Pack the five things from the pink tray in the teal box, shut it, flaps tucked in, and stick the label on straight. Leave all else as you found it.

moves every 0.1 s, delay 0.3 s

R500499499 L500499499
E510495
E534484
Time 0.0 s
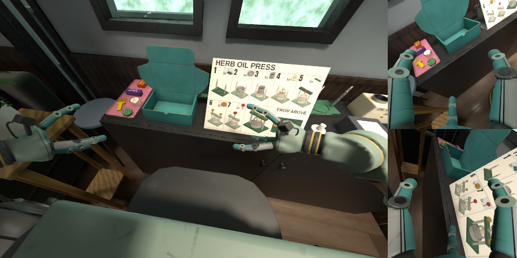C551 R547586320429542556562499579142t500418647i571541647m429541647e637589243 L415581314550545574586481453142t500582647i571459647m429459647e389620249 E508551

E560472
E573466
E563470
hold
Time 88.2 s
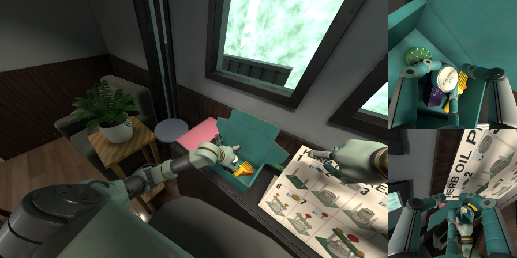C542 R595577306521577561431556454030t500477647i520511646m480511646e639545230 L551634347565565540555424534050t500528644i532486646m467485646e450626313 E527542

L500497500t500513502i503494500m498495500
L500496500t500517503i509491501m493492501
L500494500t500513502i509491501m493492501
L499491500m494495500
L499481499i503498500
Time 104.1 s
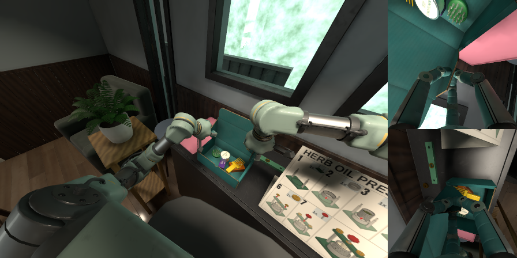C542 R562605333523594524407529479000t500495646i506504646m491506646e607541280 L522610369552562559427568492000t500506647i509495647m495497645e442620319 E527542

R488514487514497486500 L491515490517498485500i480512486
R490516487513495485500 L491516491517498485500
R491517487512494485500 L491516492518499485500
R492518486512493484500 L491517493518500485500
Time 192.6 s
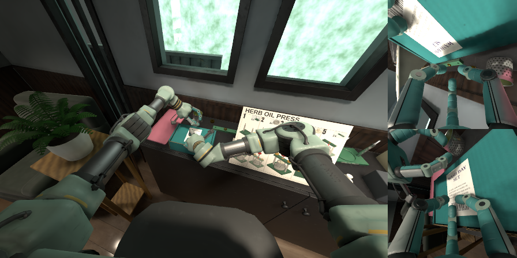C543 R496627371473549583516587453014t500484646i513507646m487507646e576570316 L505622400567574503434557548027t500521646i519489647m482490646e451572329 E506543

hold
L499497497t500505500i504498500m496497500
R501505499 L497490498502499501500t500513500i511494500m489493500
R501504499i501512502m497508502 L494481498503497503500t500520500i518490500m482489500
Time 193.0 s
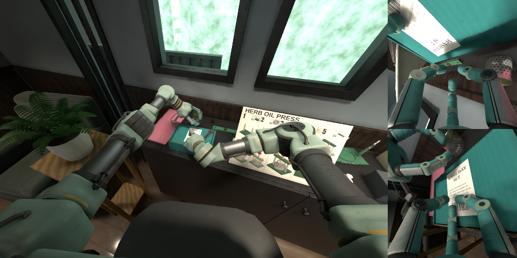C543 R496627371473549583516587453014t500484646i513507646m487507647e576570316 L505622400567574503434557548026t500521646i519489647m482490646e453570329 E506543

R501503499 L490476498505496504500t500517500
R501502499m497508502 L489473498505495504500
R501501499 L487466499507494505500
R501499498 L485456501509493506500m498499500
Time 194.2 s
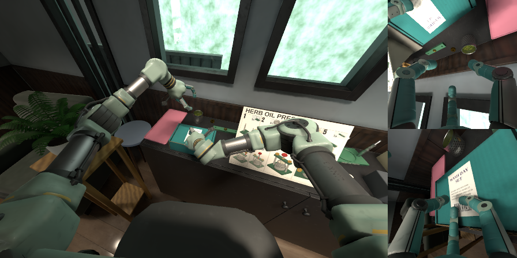C543 R497625371473552581516585451023t500484646i514516648m484514649e577567316 L493589403549581533416532544070t500543646i537479647m463478646e427564328 E506543

hold
Rm501499500 L501498498
R501498501499500500500
R504498508497500499500
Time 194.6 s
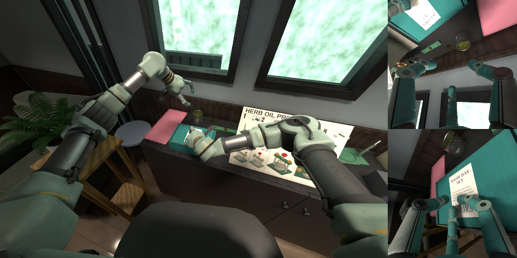C543 R497624372474553581516585450017t500484646i514510647m486509647e576565316 L491585404546581536415529543070t500543646i537479647m463478646e425560328 E506543

R507498516494500498500
R508499520494500497500
R507502518494500498500
R504507511
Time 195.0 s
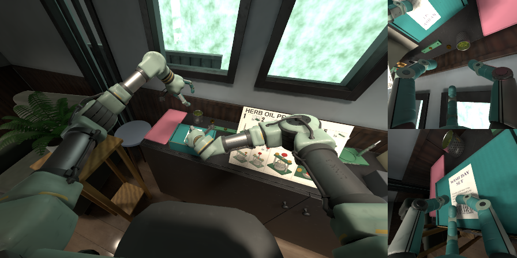C543 R497624374474555580517584448016t500484646i514508647m486508647e576564316 L491585404546581536415529543070t500543646i537479647m463478646e425560328 E506543

R502511505
R501511500
R501509499
hold
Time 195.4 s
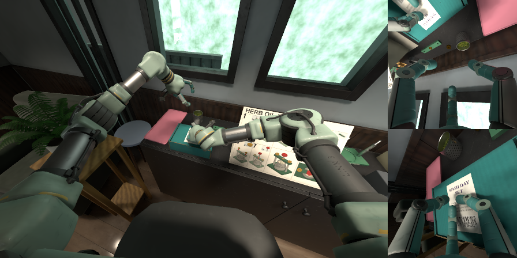C543 R499626379475560576519580443016t500484646i514508647m487508647e576560317 L491585404546581536415529543070t500543646i537479647m463478646e425560327 E506543

R501502499
R500495500m500504501
R501489501499500500500i500505502
R502485506499500499500i500505502m500504501
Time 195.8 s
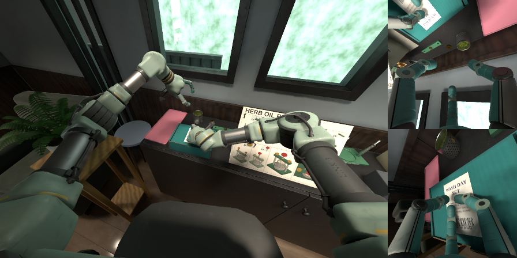C543 R499628380475560576519580443013t500484646i513505645m487505646e575562317 L491585404546581536415529543070t500543646i537479647m463478646e425560328 E506543

R504485511498500499500i500502501
R507490519496500499500i500499500m500499500
R507497522496500499500
R506503517497500499500e491494502
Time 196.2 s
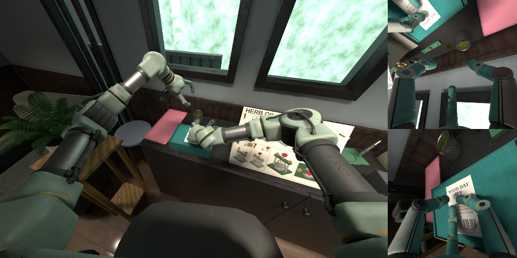C543 R499625381475561576519579442016t500485646i513509647m487509647e575560317 L491585404546581536415529543070t500543646i537479647m463478646e425560327 E506543

R503508509
R502509502
R501509499
R501506498
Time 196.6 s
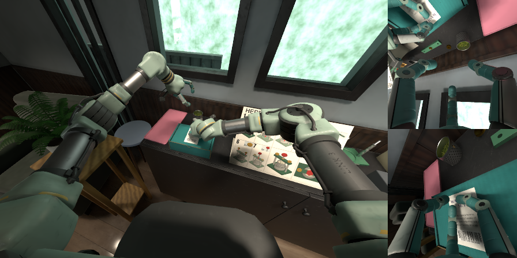C543 R501625387476564573520577439015t500485646i514508647m487508647e573556318 L491585404546581536415529543070t500543646i537479647m463478646e425560328 E506543

R501505498i500501500
R501505499
Ri500503500m500503500
Ri500505501
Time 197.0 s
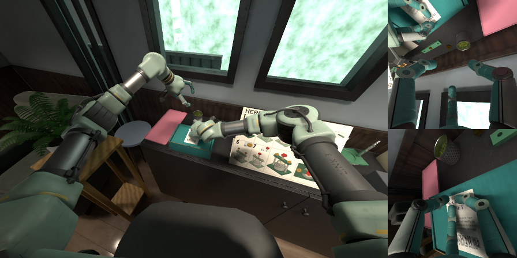C543 R501628388476564573520577439014t500485646i513506646m487506646e573558318 L491586404546581536415529543070t500543646i537479647m463478646e425561328 E506543

Rm499505501
Ri501506501
Ri501507502m499506502
R500501499i501508502m499507502
R500498499
R500494499i502508502m499507502
R500491498i502508502
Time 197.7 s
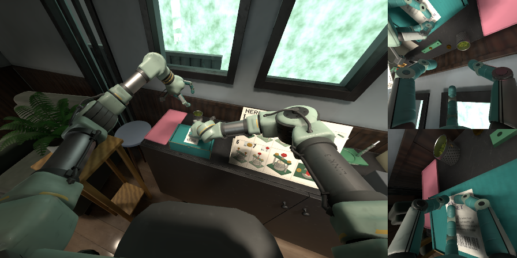C543 R502628388476564573520577439013t500485646i513505645m487505646e573558318 L491586404546581536415529543070t500543646i537479647m463478646e425561328 E506543

R500484495m499505501
R500477492
R499478493i500498500m500497499
R500486494i499495499m500496499
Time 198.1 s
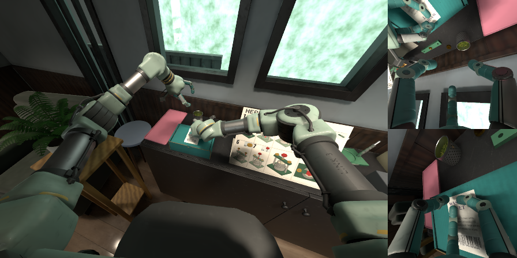C543 R501626388476564573520577439018t500485646i513511647m487511647e573557318 L491586404546581536415529543070t500543646i537479647m463478646e425561327 E506543

Ri499495499m500496499
hold
hold
R508488490t500493500i505502500m495503500
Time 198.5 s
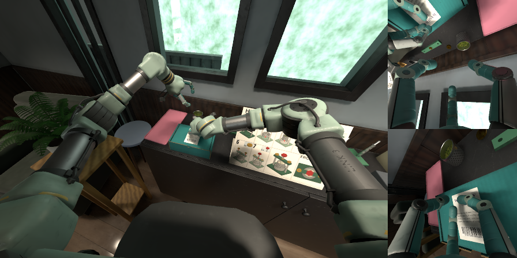C543 R501621386476564573520577439017t500484646i514510647m486509647e574553318 L491586403546581536415529543070t500543646i537479647m463478646e425561328 E506543

R516476480t500485500i513507500m488507500
R524468472500501500500t500478500i519511500m481511500
R527467469500503500500t500479500i520511500m481511500
R530470467500507500500
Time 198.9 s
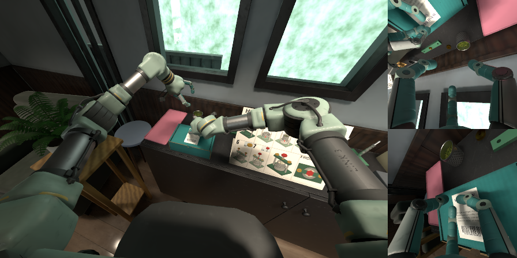C543 R502619385476564573520577439021t500481646i516509647m484509646e575552317 L491586403546581536415529543070t500543646i537479647m463478646e425561327 E506543

R531473465499511500500
R533477464499516500500
R533479464499518500500
R534482464499520500500
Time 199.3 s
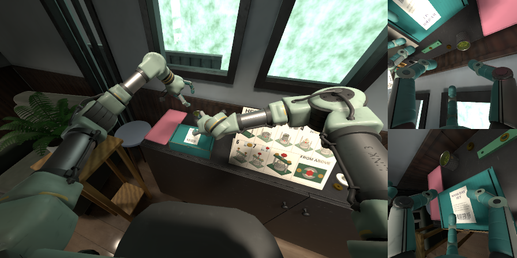C543 R511609375480564574517577438067t500458646i536521647m465521647e584543315 L491586403546581536415529543070t500543646i537479647m463478646e425561328 E506543

R532484466499520499500
R523488475499515499500
R513493486
hold
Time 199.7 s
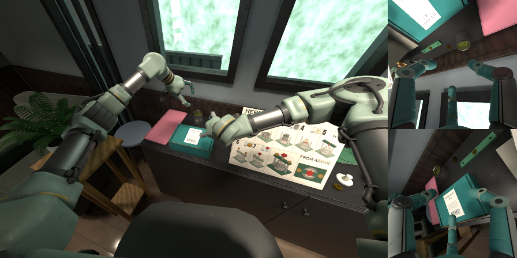C543 R523603363494565576504576435070t500457646i538522647m463521647e589536311 L491586404546581536415529543070t500543646i537479647m463478646e425561327 E506543

hold
hold
hold
hold
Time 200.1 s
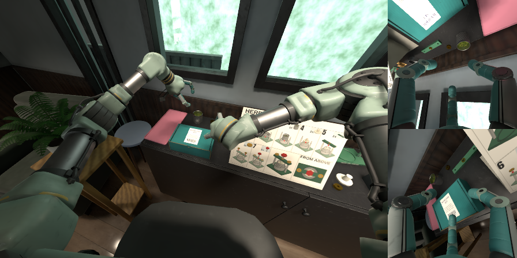C543 R527601359503566575498575434070t500457646i538522647m463521647e589532311 L491586404546581536415529543070t500543646i537479647m463478646e425561328 E506543

hold
hold
hold
hold
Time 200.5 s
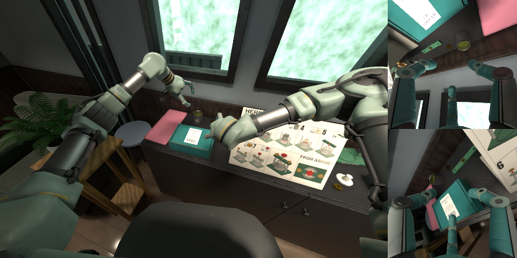C543 R527601359503566575498575434070t500457646i538522647m463521647e589531311 L491586404546581536415529543070t500543646i537479647m463478646e425561328 E506543

hold
hold
hold
hold
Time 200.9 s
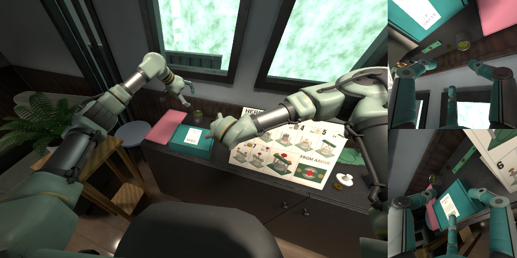C543 R527601359503566575498575434070t500457646i538522647m463521647e589531311 L491586404546581536415529543070t500543646i537479647m463478646e425561328 E506543

done
